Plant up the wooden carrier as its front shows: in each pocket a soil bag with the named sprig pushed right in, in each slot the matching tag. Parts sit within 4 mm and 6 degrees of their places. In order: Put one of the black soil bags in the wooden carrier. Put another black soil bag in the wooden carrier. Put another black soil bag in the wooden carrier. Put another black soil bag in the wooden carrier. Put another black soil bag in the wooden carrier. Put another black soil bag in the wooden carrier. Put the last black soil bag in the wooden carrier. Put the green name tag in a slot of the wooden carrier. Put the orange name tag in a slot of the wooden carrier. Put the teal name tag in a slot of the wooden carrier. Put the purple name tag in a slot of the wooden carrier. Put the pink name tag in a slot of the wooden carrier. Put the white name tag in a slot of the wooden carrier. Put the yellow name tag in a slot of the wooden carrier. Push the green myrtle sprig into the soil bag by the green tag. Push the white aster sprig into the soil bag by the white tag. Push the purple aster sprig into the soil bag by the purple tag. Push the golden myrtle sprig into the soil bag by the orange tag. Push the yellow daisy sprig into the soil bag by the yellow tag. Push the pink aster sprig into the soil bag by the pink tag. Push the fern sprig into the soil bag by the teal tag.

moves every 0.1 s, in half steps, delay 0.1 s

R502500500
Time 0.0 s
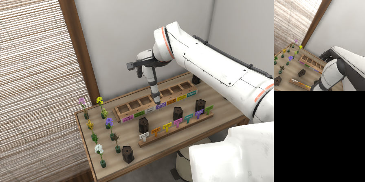C543 R506640404500600501466499594136t521485675i530648677m506649678r482650673l460647646e575582285

B502495500
B508483500
B514470501
B517462501
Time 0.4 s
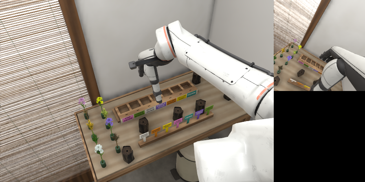C543 R509640407501600501466499594136t521484675i530648677m506649678r482650673l460647646e577582287

R504500502 B516464501
B510477500
hold
hold
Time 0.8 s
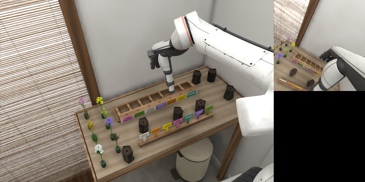C543 R521641418500600500466500594136t521484675i530648677m506649678r482650673l460647646e588582298

hold
hold
hold
hold
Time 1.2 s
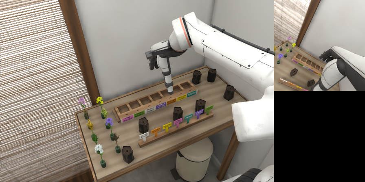C543 R519640416500600501466499594136t521484675i530648677m506649678r482650673l460647646e588582298

hold
hold
R502504500
R502516500e500516500
R502528500e500532500
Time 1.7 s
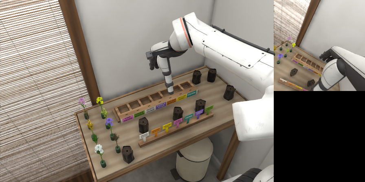C543 R519641417500600501466499594136t521484675i530648677m506649678r482650673l460647646e588582298

R500540498e500542500
R500548498e500542500
R502554500e500542500
R502546500e500542500
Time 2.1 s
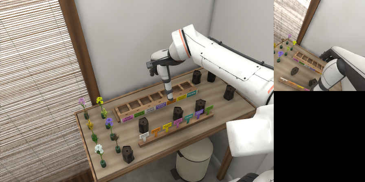C543 R519651417500600501466500594136t521484675i530648677m506649678r482650673l460647646e588590298

R502540500e500542500
R502538498e500542500
R502538498e500542500
R500540500e500542500
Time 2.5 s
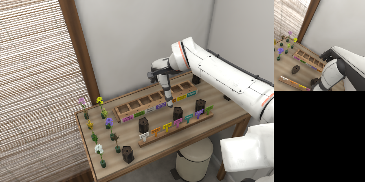C543 R519660417500600501466500594136t521484675i530648677m506649678r482650673l460647646e588599298

R500538500e500542500
R502540500e500542500
R502540500e500542500
R502540500e500542500
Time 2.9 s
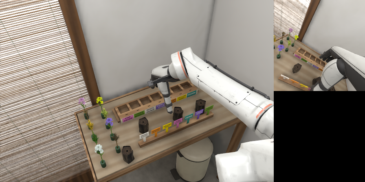C543 R519669417500600501466499594136t521484675i530648677m506649678r482650673l460647646e588608298

R500540498e500542500
R502534498e500542500
R502522500e500536500
hold
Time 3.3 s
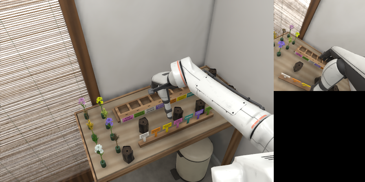C543 R519677416500600501466500594136t521484675i530648677m506649678r482650673l460647646e588618298

R500502500
hold
hold
hold
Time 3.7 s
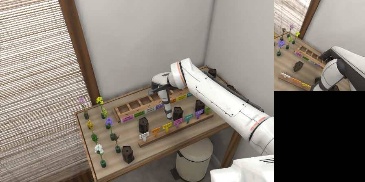C543 R519678417500600501466499594136t521484675i530648677m506649678r482650673l460647646e588620298

hold
Rr500499500
Ri502500500m501500500r500474501l501492504
Ri503500500m502500500r501432485l504456509
Ri503500500m503500500r503415443l509417484
Rr503445429l509423442
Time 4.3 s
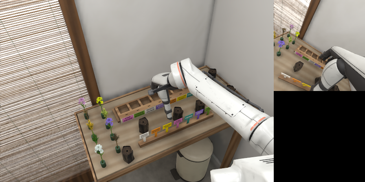C543 R519678417500600501466499594136t521485675i532648677m507649678r482612671l462629653e588620298

Rr502481450l505464438
Rr501498483l500496461
Rl500501491
R502498500t500502501i500495501m500498500r500501493l501500495
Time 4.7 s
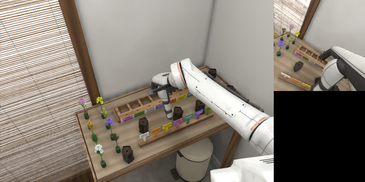C543 R519678417500600501466499594136t521484675i533648677m509649678r486556600l469555590e588620298

R500480500t500507501i500489501m500492500
R494458501t500513501i500486500m500488500
R477442503t500513501i500489500m500488500
R457442507500496500500i500489500m500488500
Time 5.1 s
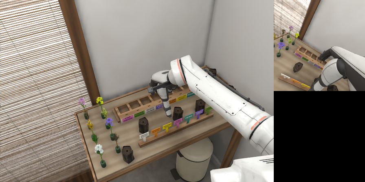C543 R519673417500600501466499594127t521491676i533636678m509641678r486557594l470555585e588620298

R434462513500494500500i500488500m500488500
R418494515498494500500i500489500m500488500
R426536514498494500500t500502498i500488500m500488500
R444568512500494502500t500509499i500489500m500488500
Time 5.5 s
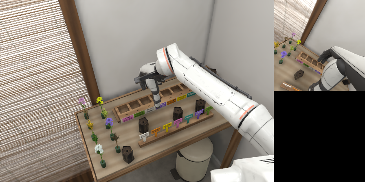C543 R506666419501600500463500593101t522500677i533621678m509625678r486557594l470555585e583618308

R469588507t500511500i500495500m500489500
R484592502500498504500t500512500i500497500m500495500
R492588499t500512500m500497500
R498576500502500502500t500511500
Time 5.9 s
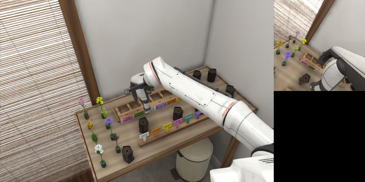C543 R496683421501600499460501592078t522512677i533611678m509611678r486557594l470555585e579618313

R500558498t500506500i500495500m500495499r500501499l500501499
R502540498t499500500i501499500m500499500r500501500
R502522500t500502500i500499500m500499500
Rt500502500i500502500m500502500r500500501
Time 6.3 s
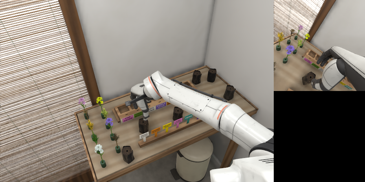C543 R496696421500600500460500592065t522522677i533608678m509608677r486557593l470556584e579618313

hold
hold
R504498498
hold
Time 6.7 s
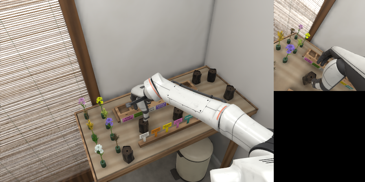C543 R496697421500600500460500592065t522523677i533609678m509610678r486557594l469556584e579618313

R505510493
R506524485
R508538481
R508546481500498500500
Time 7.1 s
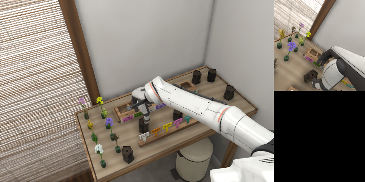C543 R496701419500600500460500592065t522523677i533609678m509610678r486557594l469556584e579618312

R506548487
R503544494500500500500t500502500i500498500m500498500
R502534498i500499500m501500500
R502526498t500506500i500497500m500498500r500500498l501500499
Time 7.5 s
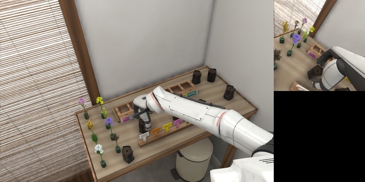C543 R497711417500600500459500591063t522524677i533608678m509609678r486557594l469556584e580618312

R502514498t500502500m500497500r500500499l501500501
Rt500503500i500498500m500498500l501500500
Rt500499500m500499500r500500501l500500501
Rt500501500i500498500m500499500
R502498500t500504500i500495500m500496501
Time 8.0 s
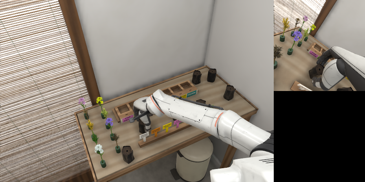C543 R497713417500600500459500591058t522528677i533606678m509607677r486557594l470556584e579618313

Ri500495500
Rt500504500i500495500m500495500
Rt499504500i500495500m500494500
Rt499504500i500495500m500494500
